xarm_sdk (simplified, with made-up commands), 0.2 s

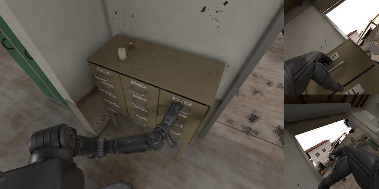R 542 -105 529, 38 92 11, 86 -39 34, 81, tips 13 -10 103, 18 89 104, 3 90 105, -11 90 102, -24 88 86. L 572 320 175, 71 47 -52, -37 -37 -85, 67, tips 13 1 105, 18 -78 106, 4 -78 105, -11 -81 102, -24 -81 89. Camera 300 -23 840, 14 61 -78, 96 -28 -4
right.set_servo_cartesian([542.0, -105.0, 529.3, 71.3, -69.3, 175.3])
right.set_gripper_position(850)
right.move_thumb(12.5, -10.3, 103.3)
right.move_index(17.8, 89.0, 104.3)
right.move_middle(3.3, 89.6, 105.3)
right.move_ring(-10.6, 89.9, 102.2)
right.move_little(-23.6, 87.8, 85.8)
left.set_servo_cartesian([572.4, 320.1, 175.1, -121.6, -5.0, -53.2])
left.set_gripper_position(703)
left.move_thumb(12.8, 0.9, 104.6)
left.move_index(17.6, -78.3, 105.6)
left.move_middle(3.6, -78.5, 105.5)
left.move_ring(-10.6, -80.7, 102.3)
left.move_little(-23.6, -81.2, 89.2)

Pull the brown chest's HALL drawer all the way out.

right.set_servo_cartesian([539.8, -106.7, 530.1, 71.1, -69.1, 175.4])
left.set_servo_cartesian([542.0, 292.5, 152.4, -121.7, -5.0, -53.4])
left.set_gripper_position(499)
left.move_thumb(12.8, -10.1, 104.6)
left.move_index(17.6, -67.3, 105.6)
left.move_middle(3.6, -66.4, 105.5)
left.move_ring(-10.6, -68.7, 102.3)
left.move_little(-22.6, -73.2, 91.2)
